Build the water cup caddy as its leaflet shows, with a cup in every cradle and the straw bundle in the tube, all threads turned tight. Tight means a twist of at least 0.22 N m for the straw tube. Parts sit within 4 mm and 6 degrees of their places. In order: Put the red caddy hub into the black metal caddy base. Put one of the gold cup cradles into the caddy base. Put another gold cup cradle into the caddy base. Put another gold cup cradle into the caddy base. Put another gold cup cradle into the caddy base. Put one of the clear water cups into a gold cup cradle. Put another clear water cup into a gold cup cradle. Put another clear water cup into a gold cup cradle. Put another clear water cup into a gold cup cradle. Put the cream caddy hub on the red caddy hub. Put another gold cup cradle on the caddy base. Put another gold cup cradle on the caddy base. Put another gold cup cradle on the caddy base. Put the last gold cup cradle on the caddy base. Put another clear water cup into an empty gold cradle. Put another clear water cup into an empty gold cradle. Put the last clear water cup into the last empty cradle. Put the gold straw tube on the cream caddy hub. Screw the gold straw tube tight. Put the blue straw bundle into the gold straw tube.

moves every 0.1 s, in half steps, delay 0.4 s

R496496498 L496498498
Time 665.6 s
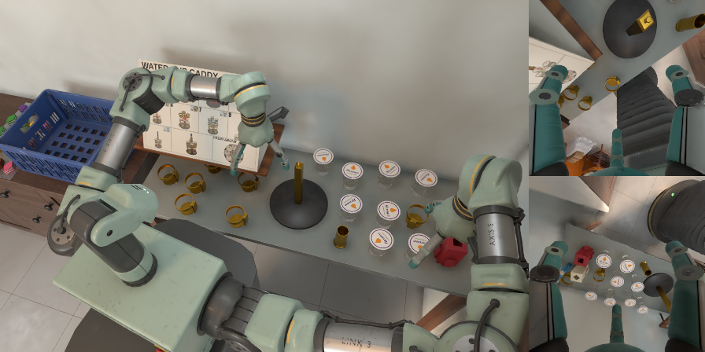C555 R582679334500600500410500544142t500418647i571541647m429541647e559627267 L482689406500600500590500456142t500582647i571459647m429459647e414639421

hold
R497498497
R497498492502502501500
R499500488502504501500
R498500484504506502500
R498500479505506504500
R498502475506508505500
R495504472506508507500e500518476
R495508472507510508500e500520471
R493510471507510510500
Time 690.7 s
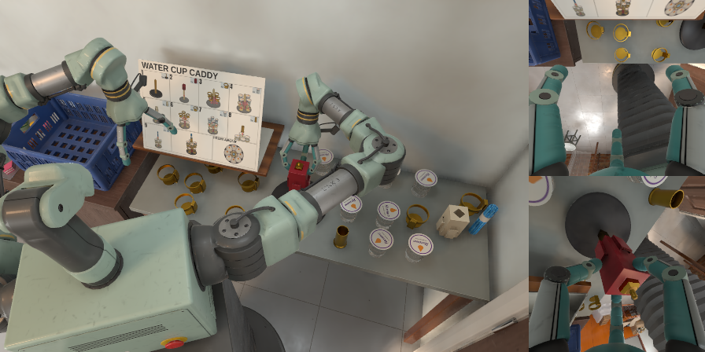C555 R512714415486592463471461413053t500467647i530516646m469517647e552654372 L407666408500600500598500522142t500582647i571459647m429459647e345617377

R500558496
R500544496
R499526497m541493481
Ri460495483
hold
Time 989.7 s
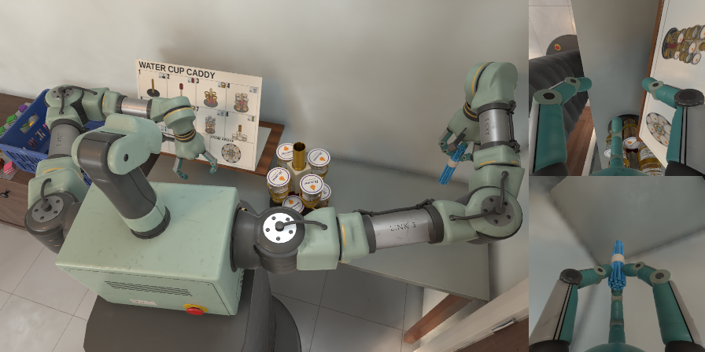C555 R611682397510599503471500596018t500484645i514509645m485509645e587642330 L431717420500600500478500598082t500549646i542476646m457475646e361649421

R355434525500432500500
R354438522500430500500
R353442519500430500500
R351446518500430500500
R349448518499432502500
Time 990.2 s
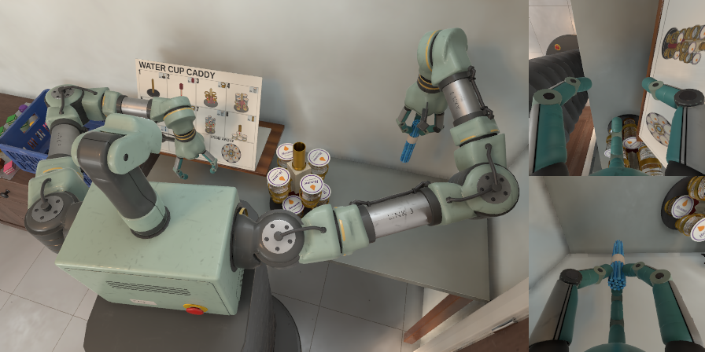C555 R580665407508599507431500572018t500484645i514509645m485509645e585634338 L431717420500600500478500598082t500549646i542476646m457475646e362649421

R347452514499434502500
R345454513499436502500
R342458510500436500500
R343464508500438500500
R346472505500442500500
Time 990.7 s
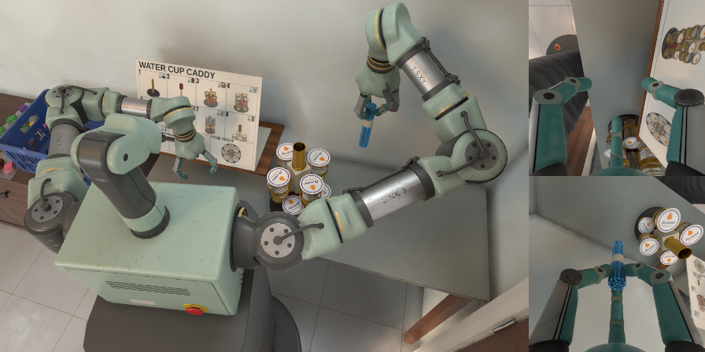C555 R551654412504599510405500531018t500484645i514509645m485509645e580625351 L431717420500600500478500598082t500549646i542476646m457475646e362649421

R359482502499448502500
R393496498499458502500
R431510493499468502500
R467514491
hold
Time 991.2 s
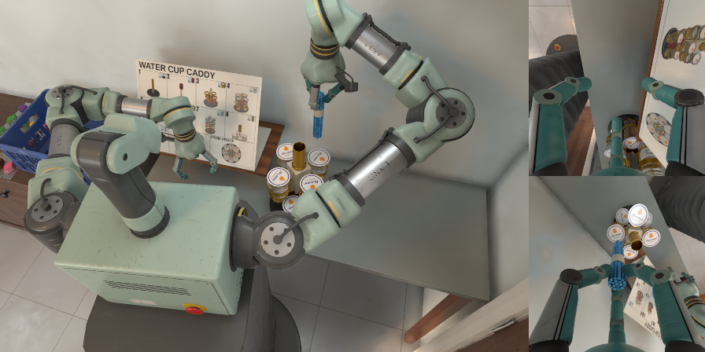C555 R520646415500599510401501488018t500484645i514509645m485509645e569618369 L431717420500600500478500598082t500549646i542476646m457475646e362649421

hold
hold
hold
hold
hold
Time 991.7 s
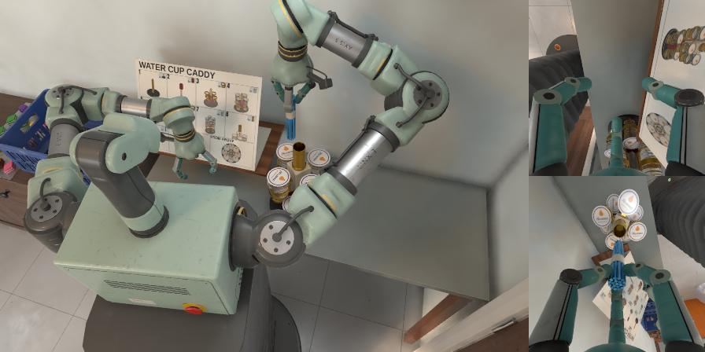C555 R505647415497600509405500467018t500484645i514509645m485509645e563617377 L431717420500600500478500598082t500549646i542476646m457475646e362649421

R499498497t500527483
R502498496
hold
hold
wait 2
R503500493
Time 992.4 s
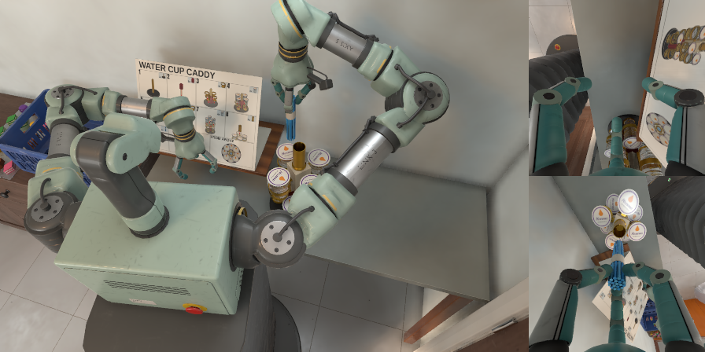C555 R505648414497599509406500467018t500484645i514509645m485509645e563618377 L431717420500600500478500598082t500549646i542476646m457475646e362649421

R508500486
R519504478
R526508472
R526516472
R520524476
R512526483
R504524491
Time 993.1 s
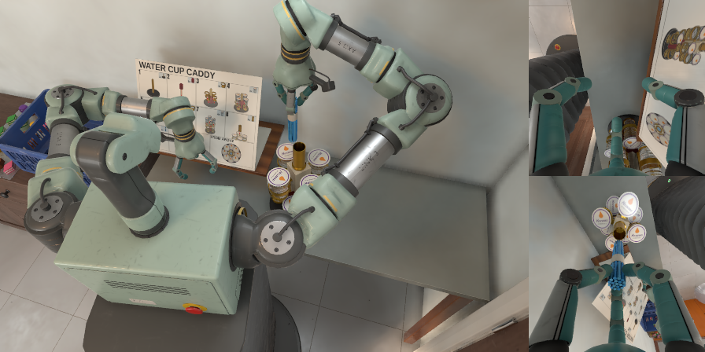C555 R507648413497599509406500467018t500484645i514509645m485509645e564618376 L431717420500600500478500598082t500549646i542476646m457475646e362649421

hold
hold
hold
hold
R499514497
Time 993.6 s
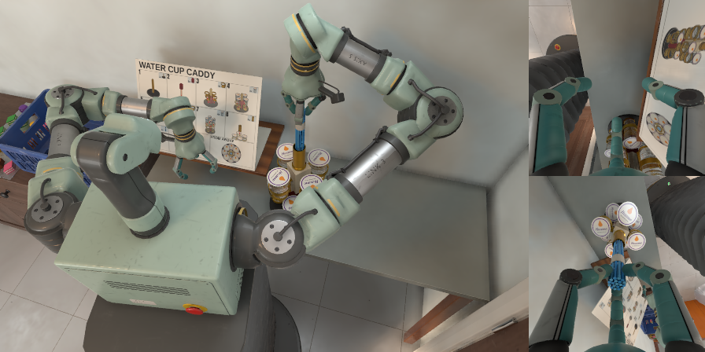C555 R511653409497599509406500467018t500484645i514509645m485509645e569622372 L431717420500600500478500598082t500549646i542476646m457475646e362649421

R499530497
R499552497
R498566499
R496566498
R497554497
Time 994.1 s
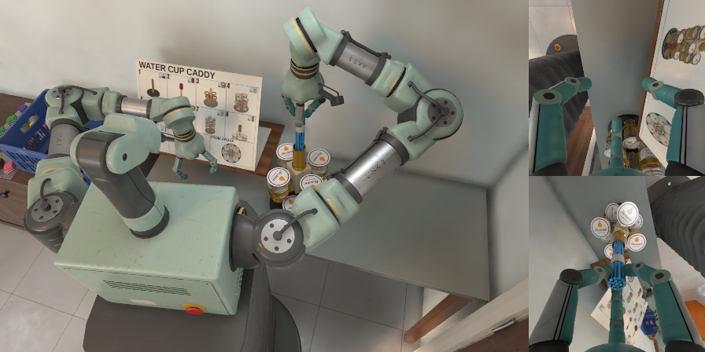C555 R511655409497599509406500467018t500484645i514509645m485509645e569623372 L431717420500600500478500598082t500549646i542476646m457475646e362649421

R497532497
hold
R497504497
hold
hold
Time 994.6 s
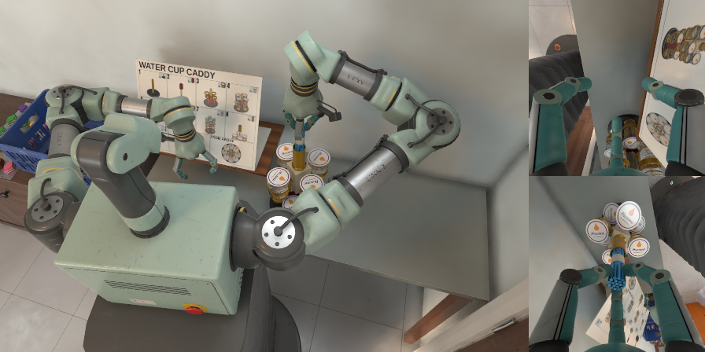C555 R511667409497600509406500467018t500484645i514509645m485509645e571631372 L431717420500600500478500598082t500549646i542476646m457475646e362649421

hold
Rt500514493i481488488m519489488
Rt500500501i499500500m501500500
Rt500499500i501501500m499501500
Rt500498500i502501500m498501500
Rt500497499i502501499m498501499
Rt500492500i507503500m494503500
Rt500492500i507504500m493504500
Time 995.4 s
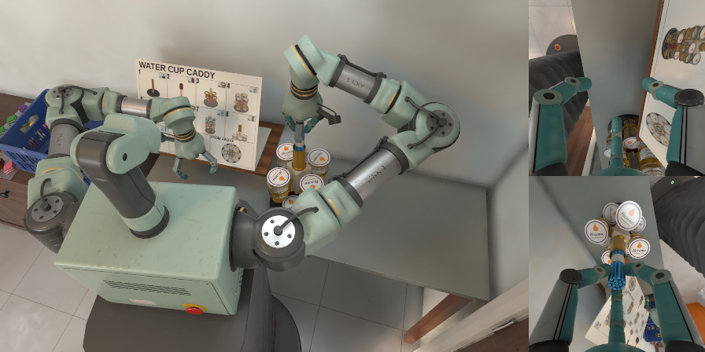C555 R511668409497599510406500467020t500482646i516510646m484509646e571632372 L431717420500600500478500598082t500549646i542476646m457475646e362649421

Rt500494501i506503501m495503501
hold
hold
R499486497
R498466499
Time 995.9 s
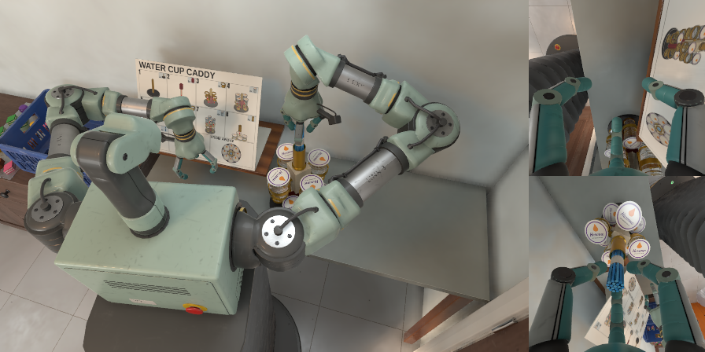C555 R511669409497600509406500467036t500474646i522513646m477513646e571633372 L431717420500600500478500598082t500549646i542476646m457475646e362649421

R503446499t500491500i507504500m492504500
R510430502500498500500t500483500i515508500m485509500
R535438509498492499500t500480500i517510500m483510500
R573462522496484498500
R610494534495476498500
R635522541493470497500
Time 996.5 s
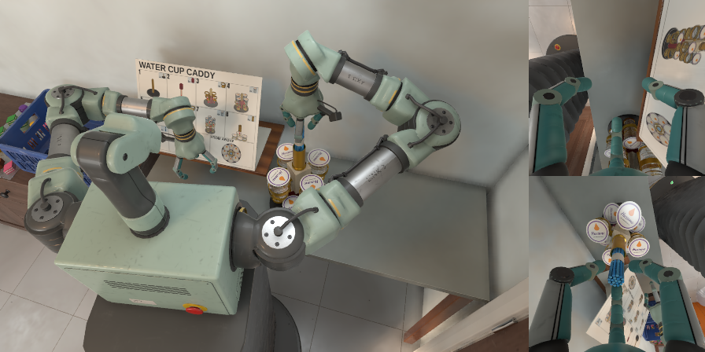C555 R511665409497599509405500467043t500471647i525515647m475514646e571630372 L431717420500600500478500598082t500549646i542476646m457475646e362649421

R645542543494466495500
R645556543494464495500
R635570541494466493500
R620584536494470493500
R593588527496476494500
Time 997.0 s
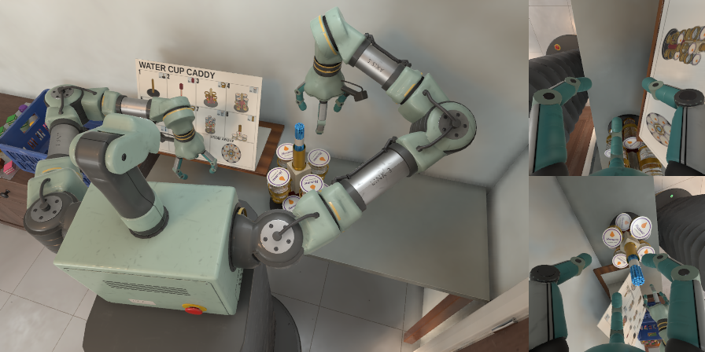C555 R526659414496600506410499457081t500451647i542524647m458524646e575625364 L431717420500600500478500598082t500549646i542476646m457475646e362649421

R561580516498484495500
R532560508
R510534502
hold
hold
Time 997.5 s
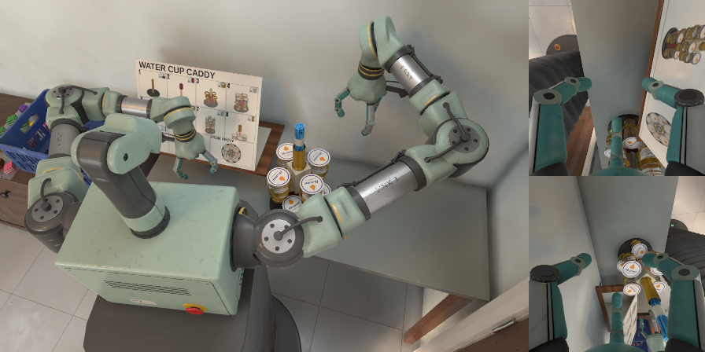C555 R553673422498600500422499438082t500451647i542524647m458524646e579631358 L431717420500600500478500598082t500549646i542476646m457475646e362649421

hold
hold
hold
hold
hold
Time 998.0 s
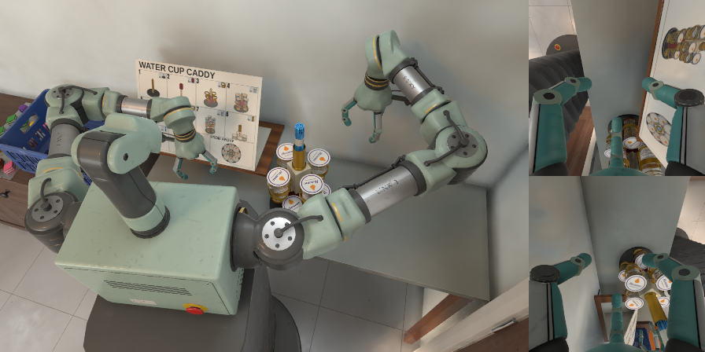C555 R557681423500600500424500435082t500451647i542524647m458524646e580634357 L431717420500600500478500598082t500549646i542476646m457475646e362649421

hold
hold
hold
hold
hold
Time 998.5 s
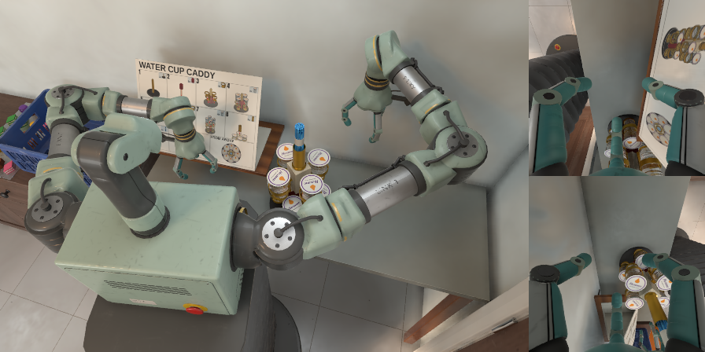C555 R557682423500600500424500435082t500451647i542524647m458524646e580634357 L431717420500600500478500598082t500549646i542476646m457475646e362649421

hold
hold
hold
hold
hold
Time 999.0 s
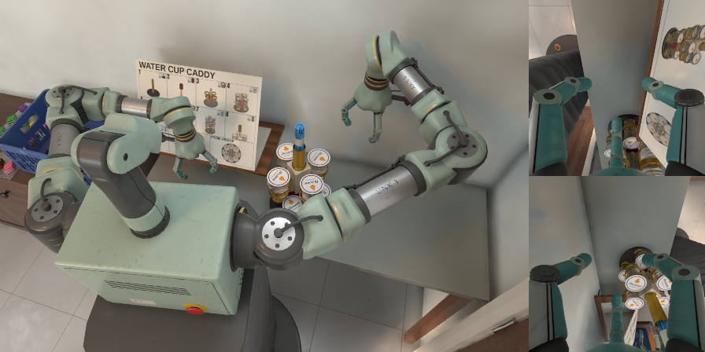C555 R557682423500600500424500435082t500451647i542524647m458524646e580634357 L431717420500600500478500598082t500549646i542476646m457475646e362649421

done
